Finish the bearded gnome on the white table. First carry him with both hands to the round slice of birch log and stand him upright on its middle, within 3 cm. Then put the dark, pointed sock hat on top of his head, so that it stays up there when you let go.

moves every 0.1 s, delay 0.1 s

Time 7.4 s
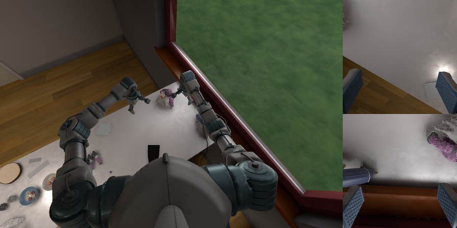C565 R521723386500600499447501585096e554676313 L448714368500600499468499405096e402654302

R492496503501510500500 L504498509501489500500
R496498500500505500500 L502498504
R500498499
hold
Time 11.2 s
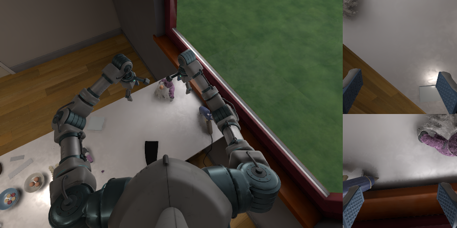C565 R519686385500600500455500589096e565659324 L449677369500600500477500403096e401641307

Re510498511 L500498499e502510505
Re508500510 Le502510505
Re507501510 Le502511506
Re506501510 Le503512506
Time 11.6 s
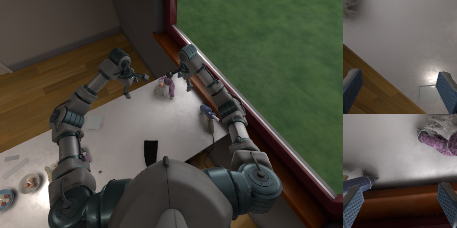C565 R519678383500600500455500589096e570651327 L449669367500600500477500403096e401637307

Re506500509 Le503511506
Re505500509 Le503511506
Re504501508 L501498499e503511506
Re503502508 Le503511506
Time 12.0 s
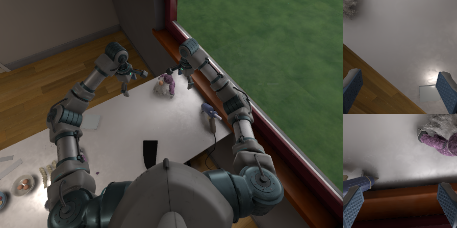C565 R519669381500600500455500589096e573643328 L449660365500600500477500403096e401633306

Re503501508 Le502510506
Re503501508 Le502509506
Re503501507 Le501507506
Re502502507 Le500505506
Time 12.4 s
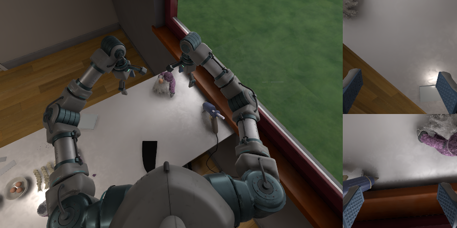C565 R520661377500600500455500589096e575636327 L450652362500600500477500403096e402628305

Re502502507 L500499499e499503505
Re502501507 Le499502505
Re501501506 Le499502505
Re501502506 Le499502504
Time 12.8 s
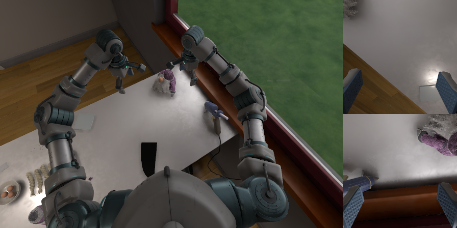C565 R520651372500600500455500589096e578627325 L450642356500600500477500403096e401619302

Re500502506 Le499502504
Re500503506 L500499499e500503504
Re500503505 Le501504504
Re500502505 Le501503504
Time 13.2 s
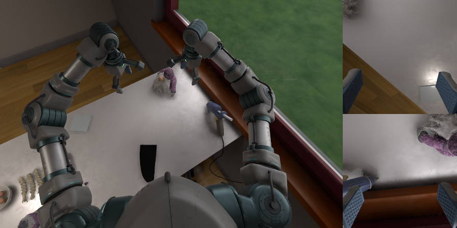C565 R521643367500600500455500589096e580619321 L451634351500600500477500403096e401612298

Re499503505 Le501503504
Re499504505 L500499499e501504504
Re498503504 Le501504504
Re498503504 Le501503503
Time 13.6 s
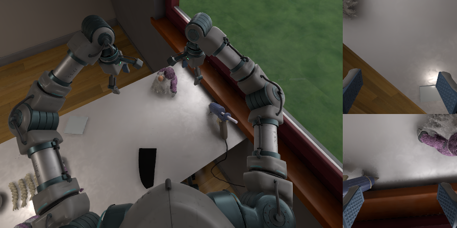C565 R522633360500600500455500589096e582611316 L452624344500600500477500403096e401604292

Re498502503 Le501502503
R500500498e498502503 L500500499e501503503
Re497501503
R500500499e498502502 Le502503502
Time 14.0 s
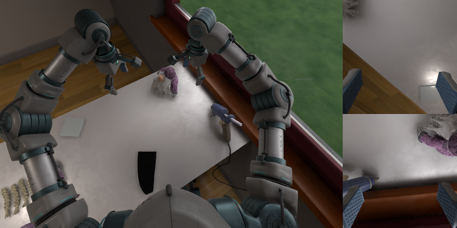C565 R522627355501600500455500589096e582606312 L452618339500600500477500403096e402598288

Re498502502 Le501501502
hold
Re498503502 L500500499e502503502
hold
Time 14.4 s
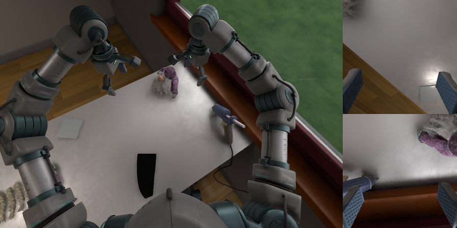C565 R523624352500600500455500589096e583603310 L453615336500600500477500403096e402595285

L500501498
R500499499
hold
hold
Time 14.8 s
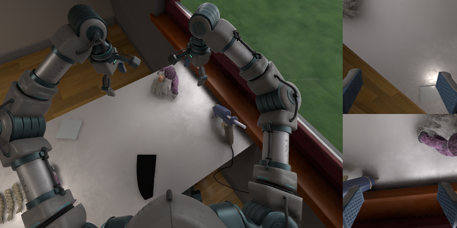C565 R523623351500600500455500589096e583602310 L453614335500600500477500403096e402594284

hold
Re499496500
Re504485496
R501498499500501501500e506474493 L501498499
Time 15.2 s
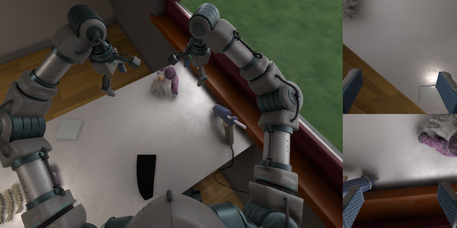C565 R523623350501600500455500589096e584598308 L453614335500600500477500403096e402594284

Re504470491 Le503500502
R500497498e501471491
Re499471490
Re497473490
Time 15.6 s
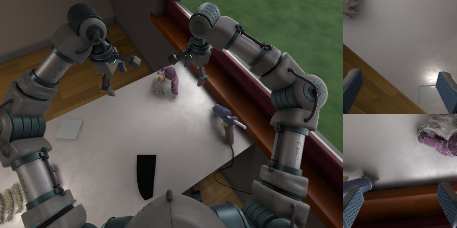C565 R523623351500600500455500589096e586585304 L453614335500600500477500403096e402594284

Re494473490
Re492473489
R500497499e488473489
Re486475489
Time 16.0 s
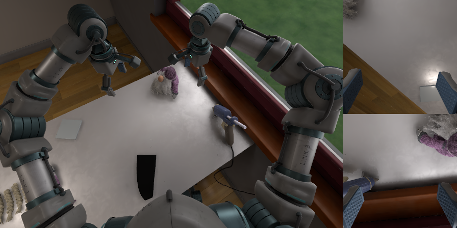C565 R523623351500600500455500589096e584572298 L453614335500600500477500403096e402594284

Re485476488
Re483477488 L500499499
Re481478488
Re479480489
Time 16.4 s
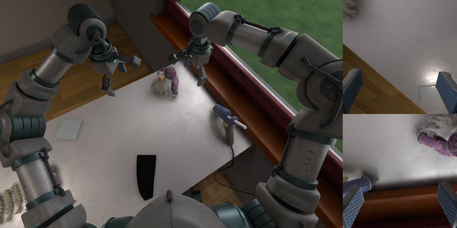C565 R523623351500600500455500589096e580563293 L453614335500600500477500403096e402594284

R500498499
Re492498499
hold
hold
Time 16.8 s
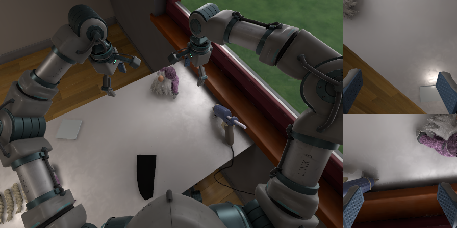C565 R523623351500600500455500589096e574557289 L453614335500600500477500403096e402594284

hold
R500499502501501502500 L504500503501499498500
R499500507501502505500e507512509 L507502509502498495500e502499501
R499502513501503509500e513519514 L513505517503497491500e502495500
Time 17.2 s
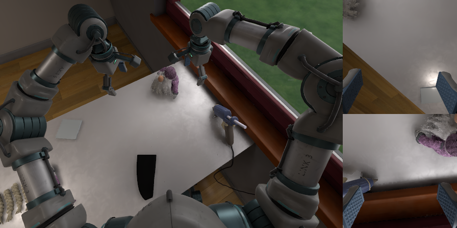C565 R523623353497600501456498590096e576559290 L454615337503600501478502402096e403594284

R498502518502504512500e516524516 L518507524505496487500e503496501
R497503523502505515500e519531518 L523509532506495483500e504507506
R497504527502506518500e520537519 L527510538507493480500
R497504530502507520500e518539519 L529512541507493478500
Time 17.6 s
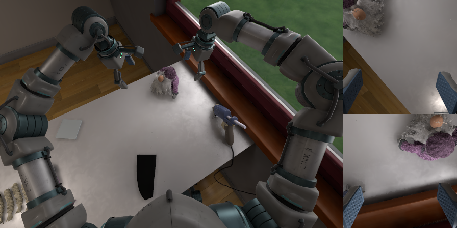C565 R521624363475597504465487593096e585570297 L464619351526596510488513402096e405596286

R497503530502507520500e513537517 L529513541507493477500
R496502529501506520500e507534514 L529511540506493477500
R496503528501506520500e502531514 L528511538505494478500
R496502525501505518500e500527511 L524509534505495480500
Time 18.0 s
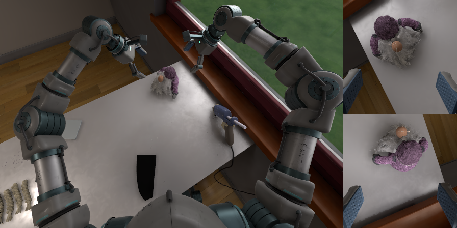C565 R519626376449585508479478595096e589584302 L476624368554582520503522402096e410606291

R497501520501504514500e498526510 L520508528504495483500
R497500513500503510500 L514504519503496488500
R498500508500502507500 L508503512502498492500
L504500505502499496500
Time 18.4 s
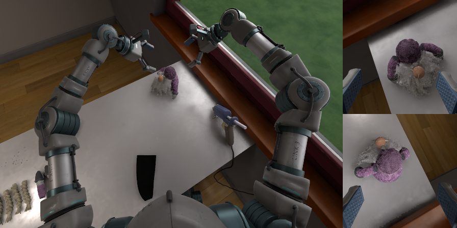C565 R518627382436577510486476596096e589590304 L482627377566571525512524404096e414611292

R499498499
hold
hold
hold
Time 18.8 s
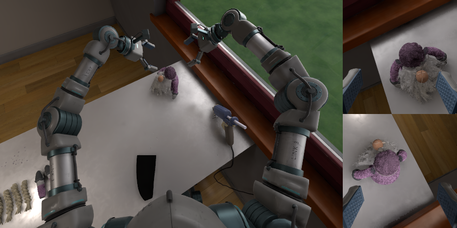C565 R517627383435575511487476596096e589591304 L483627378567569526513525404096e415612293

hold
R498498497 L499498498
R497498497
hold
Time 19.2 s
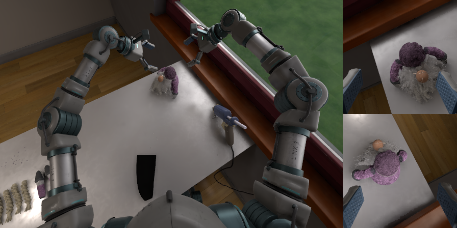C565 R517627383435575511487476596096e589591304 L483627378567569527513525404096e415613293

L499498498
hold
hold
R501504498 L498503497500499499500
R503510498500501499500 L497510496
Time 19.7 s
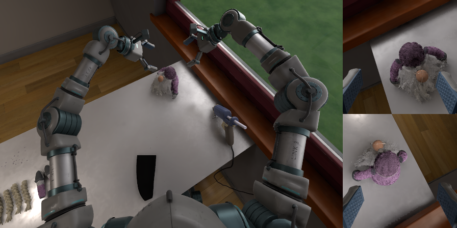C565 R517628383435575511487476596096e589592304 L482627378568568527513525404096e414613293

R504518497500503498500 L494519496500498500500
R506525497500504497500 L493525495500497500500
R509533496501504495500 L491533493500495500500
R510539496501504495500 L490538492500495500500
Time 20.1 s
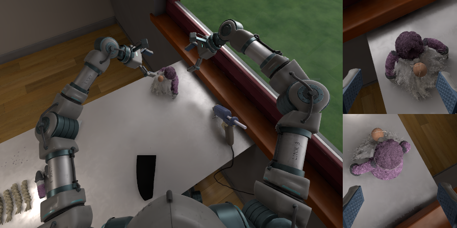C565 R519637382438578513491476597096e592594304 L480637377567569529517524404096e410618291

R509541496500504496500 L490540493500496500500
R508540497500503497500e502515502 L492540494500497500500
R506534498500502498500e499512502 L495535495500498500500
R503527498501502498500 L497528496
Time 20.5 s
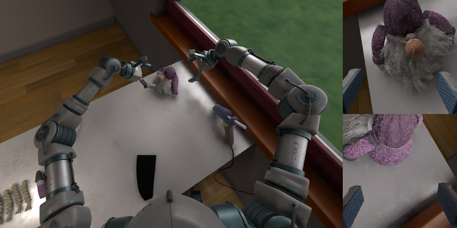C565 R523657382443581517494476597096e597600304 L476657375565569533523524406096e403629286

R501520498 L498519497500499500500
R501512498500500500500 L498512498
R500504498 L499504499
hold
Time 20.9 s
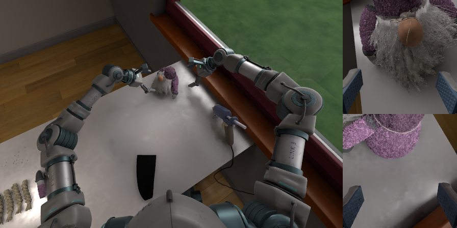C565 R524664381444581517495476597096e597603304 L476663375564569534524524406096e402632285

hold
L500499498
hold
hold
R500498499
